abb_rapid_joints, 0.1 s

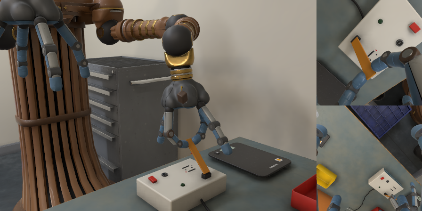R joints 48 107 -84 81 105 -98 -55, 762 -329 334, 0 0 -100, 0 100 0, 195, tips 0 -110 179, 109 0 179, 0 109 179, -109 0 179. L joints 13 93 -97 62 87 -78 140, 884 15 121, 18 0 -98, 0 -100 0, 17, tips 0 18 163, 127 0 172, 0 -19 163, -127 0 172. Torso joints 192. Camera 1418 -524 428, -76 61 -25, 63 78 -1
T_ROB_R: MoveAbsJ [47.5,106.5,-84.1,80.6,105.4,-98.2,-55.0], vmax, fine, tool0;
T_ROB_R: g_MoveTo 195.4;
T_ROB_R: Set_thumb [0.0,-109.6,178.9];
T_ROB_R: Set_index [109.4,0.0,179.0];
T_ROB_R: Set_middle [0.0,109.4,179.0];
T_ROB_R: Set_ring [-109.4,0.0,179.0];
T_ROB_L: MoveAbsJ [12.8,92.7,-97.1,62.3,87.4,-77.9,140.4], vmax, fine, tool0;
T_ROB_L: g_MoveTo 17.3;
T_ROB_L: Set_thumb [0.0,18.2,163.1];
T_ROB_L: Set_index [126.7,0.0,171.9];
T_ROB_L: Set_middle [-0.2,-18.8,163.0];
T_ROB_L: Set_ring [-126.8,0.0,171.8];
Set_torso [192.0];

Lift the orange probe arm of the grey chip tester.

T_ROB_R: MoveAbsJ [47.5,106.6,-84.1,80.5,105.4,-98.2,-55.0], vmax, fine, tool0;
T_ROB_L: MoveAbsJ [10.5,93.0,-95.8,56.1,87.3,-78.4,136.5], vmax, fine, tool0;
T_ROB_L: g_MoveTo 2.2;
T_ROB_L: Set_thumb [0.0,14.9,161.1];
T_ROB_L: Set_index [126.6,0.0,172.0];
T_ROB_L: Set_middle [0.0,-14.3,160.4];
T_ROB_L: Set_ring [-126.7,0.0,172.0];
